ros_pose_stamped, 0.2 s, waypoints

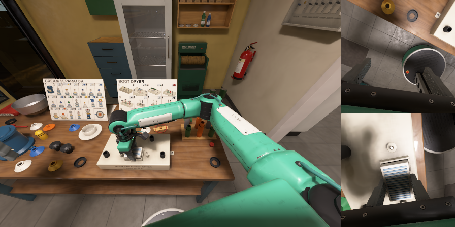R 462 82 94, -6 -4 -100, -96 27 5, 49. L 399 427 316, 0 0 -100, 0 -100 0, 110. Base. Head -15 42. Camera 134 -19 617, 72 -19 -67, -26 -97 0
right_pose: {position: {x: 0.4620, y: 0.0825, z: 0.0939}, orientation: {x: 0.605, y: -0.796, z: -0.003, w: 0.034}}
right_gripper: {position: 0.0491}
left_pose: {position: {x: 0.3992, y: 0.4275, z: 0.3160}, orientation: {x: 1.000, y: 0.000, z: -0.001, w: 0.001}}
left_gripper: {position: 0.1100}
base: {forward: 0.0000, left: 0.0000, turn_left: 0.000}
head: {pan: -0.262, tilt: 0.733}

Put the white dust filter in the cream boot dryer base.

right_pose: {position: {x: 0.4609, y: 0.0817, z: 0.0834}, orientation: {x: 0.605, y: -0.796, z: -0.001, w: 0.003}}
right_gripper: {position: 0.0413}
left_pose: {position: {x: 0.3996, y: 0.4274, z: 0.3158}, orientation: {x: 1.000, y: 0.000, z: -0.001, w: 0.000}}
